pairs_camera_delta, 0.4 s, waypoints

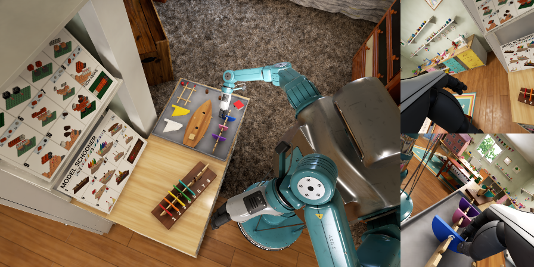R 134 -107 1434, -5 59 81, -34 75 -57, 1, tips 15 38 124, 21 54 126, 4 55 125. L 90 184 584, 0 47 89, 94 -29 15, 96, tips 15 12 123, 21 -106 124, 4 -106 125. Base. Camera 1273, 0 -47 -88

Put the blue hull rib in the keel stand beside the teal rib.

R: position x=+0 y=-19 z=-42 grip=-1 thumb thumb_x=+2 thumb_y=+14 thumb_z=-5 index index_x=-1 index_y=-10 index_z=-4 middle middle_x=+0 middle_y=-4 middle_z=-2 | L: position x=+0 y=+0 z=+0
